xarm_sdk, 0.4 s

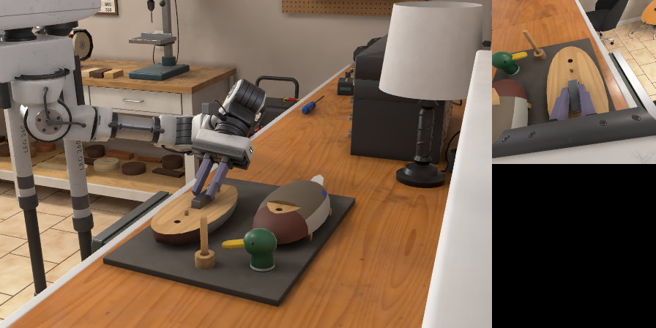R 745 -3 1089, 13 -76 -64, -97 -22 7, 20. Base. Camera 1457 -775 1508, -59 74 -33, 79 62 -1
arm.set_servo_cartesian([745.4, -3.3, 1089.2, 173.7, -49.8, -72.1])
arm.set_gripper_position(152)
base.move(0.0, 0.0, 0.0)

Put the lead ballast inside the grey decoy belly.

arm.set_servo_cartesian([742.8, -2.3, 1083.3, 179.8, -51.1, -76.9])
arm.set_gripper_position(94)
base.move(-0.1, -0.1, 0.0)
